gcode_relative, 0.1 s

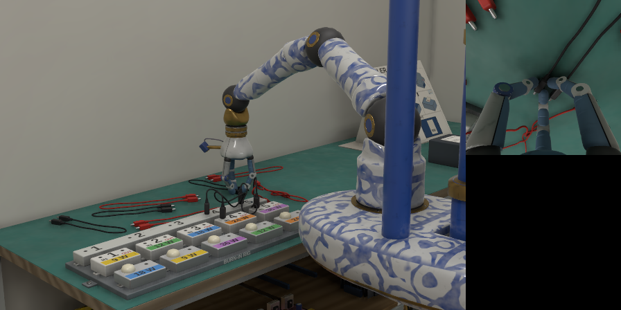R 632 -97 15, 0 1 -100, 13 -99 -1, 16, tips 0 -18 147, 14 8 147, -12 7 147. Base. Camera -800 1243 599, 71 -66 -24, -68 -73 -2

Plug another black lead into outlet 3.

G91 G1 X0.5 Y0.1 Z4.6 A0.0 B0.0 C0.0 S0.0
M100 (thumb) 0.0 4.8 -3.5
M100 (index) -5.8 -3.1 -4.2
M100 (middle) 5.6 -2.9 -3.1
